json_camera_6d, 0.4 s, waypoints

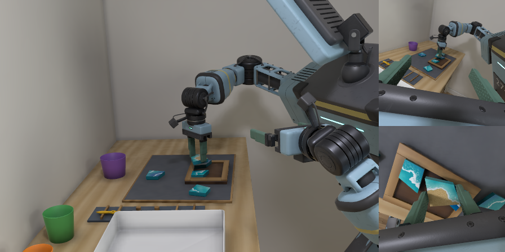R 30 105 1540, 5 96 26, -58 -18 79, 53. L 198 11 973, -34 -15 93, 94 -12 33, 110. Base. Camera 567, -5 -97 -25
{"right": {"position": [0.030, 0.105, 1.540], "rotation": [-0.811, 0.191, -0.553, -0.582, -0.181, 0.792], "gripper": 0.053}, "left": {"position": [0.198, 0.011, 0.973], "rotation": [-0.062, -0.981, -0.184, 0.938, -0.120, 0.325], "gripper": 0.110}, "base": [0.000, 0.000, 0.000]}

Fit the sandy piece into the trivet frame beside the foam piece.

{"right": {"position": [0.056, 0.113, 1.506], "rotation": [-0.948, 0.130, -0.291, -0.315, -0.233, 0.920], "gripper": 0.049}, "left": {"position": [0.199, 0.011, 0.972], "rotation": [-0.061, -0.981, -0.185, 0.938, -0.119, 0.326], "gripper": 0.110}, "base": [0.000, 0.000, 0.001]}
